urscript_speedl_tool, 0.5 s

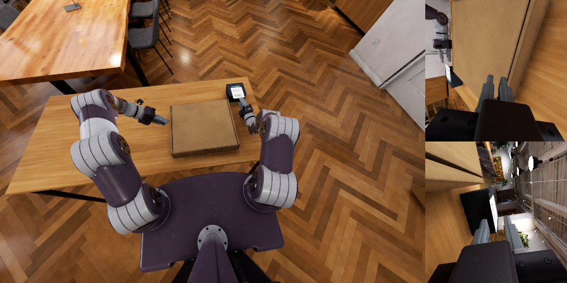R 187 756 678, -27 2 96, -1 -100 2, 29. L -269 693 474, 70 71 9, -70 70 -10, 12. Base. Camera 839, 0 89 45, 100 0 0

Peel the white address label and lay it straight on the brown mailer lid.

speedl(in_tool([-0.002, -0.014, 0.051, 0.00, 0.00, 0.00]), a=5) # right
rq_move(176) # right
speedl(in_tool([0.000, 0.000, 0.000, 0.00, 0.00, 0.00]), a=5) # left
rq_move(221) # left
set_base([0.000, 0.000, 0.000])
